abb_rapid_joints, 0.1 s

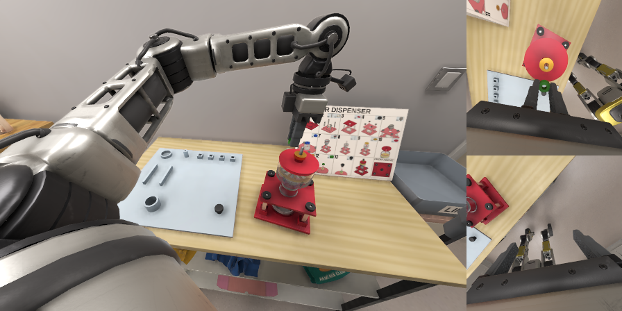R joints 117 48 -94 115 -67 97 -112, 365 -172 330, 0 0 -100, 0 -100 0, 110. L joints 107 34 -91 90 -76 98 0, 469 145 311, 0 0 -100, -84 -54 0, 20. Torso joints 467. Base. Head 39 39. Camera 107 54 531, 60 49 -63, 63 -78 0
T_ROB_R: MoveAbsJ [117.1,47.9,-94.2,115.2,-66.7,96.7,-112.0], vmax, fine, tool0;
T_ROB_R: g_MoveTo 110.0;
T_ROB_L: MoveAbsJ [106.7,34.0,-91.2,89.9,-76.0,98.2,-0.3], vmax, fine, tool0;
T_ROB_L: g_MoveTo 20.0;
Set_torso [466.6];
Set_base [0.0,0.0,0.0];
Set_head [38.8,39.1];

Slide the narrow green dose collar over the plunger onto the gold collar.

T_ROB_R: MoveAbsJ [117.1,47.9,-94.1,115.2,-66.7,96.7,-112.0], vmax, fine, tool0;
T_ROB_L: MoveAbsJ [106.7,31.4,-91.0,86.7,-76.2,98.3,-0.9], vmax, fine, tool0;
T_ROB_L: g_MoveTo 10.8;
